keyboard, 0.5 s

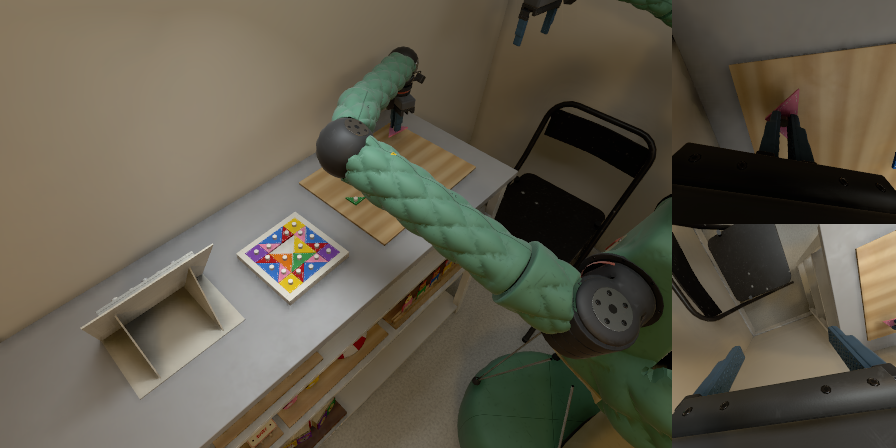R 551 606 1246, 0 100 0, -81 0 -58, 110. L 181 852 1161, 0 100 0, 43 0 -90, 11. Camera 912, 0 75 66, 100 1 0

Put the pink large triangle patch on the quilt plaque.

L> a9 r10 s14 e5 x2
